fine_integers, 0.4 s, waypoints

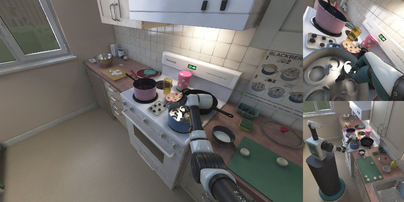R 699 -219 1014, 17 2 -98, 98 12 17, 0, tips 15 37 125, 17 51 125, 6 45 65, -10 42 58, -21 41 52. Base. Head 2 38. Camera 80 0 1564, 79 3 -62, 3 -100 0
69904,-21878,101376,20026,22618,1978,0,1502,3747,12451,1666,5093,12548,639,4496,6484,-971,4205,5784,-2128,4127,5202,0,0,0,344,6641

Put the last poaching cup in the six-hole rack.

69863,-21894,99586,20029,22602,1985,40,1507,3650,12451,1669,5214,12555,641,4504,6484,-994,4156,5842,-2037,4044,5265,9,2,2,350,6636
